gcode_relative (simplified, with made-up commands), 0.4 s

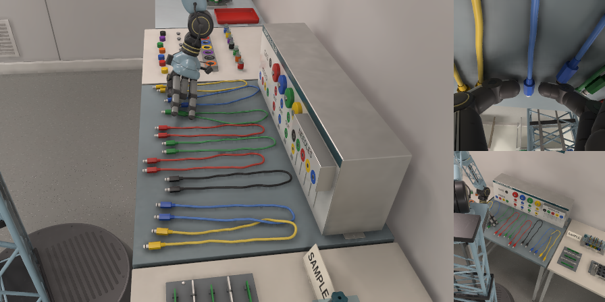R 536 56 858, -40 4 -92, -21 -98 4, 25, tips 0 -25 158, 30 124 157, 0 23 160, -30 125 157. Camera 34 -1026 1566, 44 65 -62, 84 -54 3

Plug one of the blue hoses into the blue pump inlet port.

G91 G1 X6.3 Y-1.3 Z-0.6 A0.0 B0.0 C0.0 S25.0
M100 (index) 0.0 -0.2 0.6
